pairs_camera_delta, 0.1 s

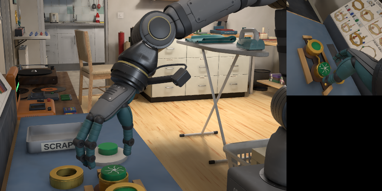R -55 95 573, -1 97 22, -74 14 -66, 61, tips 13 2 104, 18 76 105, 3 76 105. Camera 306, 1 -97 -23

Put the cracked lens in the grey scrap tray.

position x=+7 y=+18 z=+1 rotation rx=+0.0 ry=+1.4 rz=+0.2 grip=-1 thumb thumb_x=+0 thumb_y=+0 thumb_z=+0 index index_x=+0 index_y=+0 index_z=+0 middle middle_x=+0 middle_y=+1 middle_z=+0
